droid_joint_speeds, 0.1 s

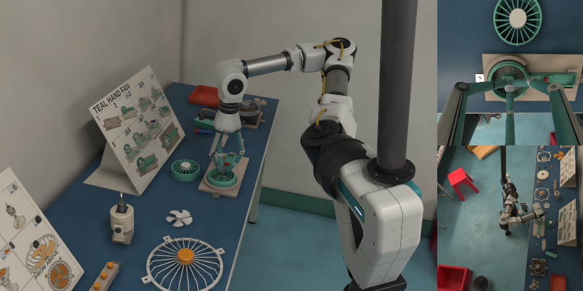R joints 70 124 -59 127 -75 79 -31, 293 -469 61, 0 -1 -100, -80 -61 1, 13, tips 0 -14 199, 11 6 199, -11 6 199. Torso joints 165. Base. Camera 547 601 760, -19 -85 -49, -98 17 8

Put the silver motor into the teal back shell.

[0.00, 0.00, 0.00, 0.00, 0.00, 0.00, 0.00, 1.00, 0.000, 0.000, 0.000, 0.000, 0.000, 0.000, 0.000, 0.000, 0.000, 0.000, 0.000, 0.000, 0.00]
